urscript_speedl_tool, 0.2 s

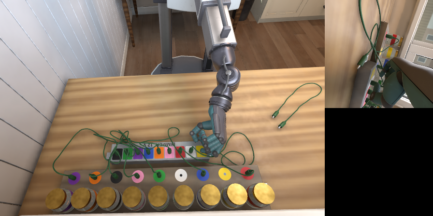R 76 527 207, -80 46 -38, 43 0 -90, 8, tips 18 29 104, 18 67 105, 6 36 87, -8 31 78, -18 32 70. Base. Camera 582, -4 83 56, 100 5 0

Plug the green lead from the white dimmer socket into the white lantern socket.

speedl(in_tool([0.000, 0.000, 0.000, 0.00, 0.00, 0.00]), a=5)
rq_move(233)
set_thumb([0.000, 0.000, 0.000])
set_index([0.000, 0.000, 0.000])
set_middle([0.000, 0.000, 0.000])
set_ring([0.000, 0.000, 0.000])
set_little([-0.001, 0.003, 0.006])
set_base([0.000, 0.000, 0.00])
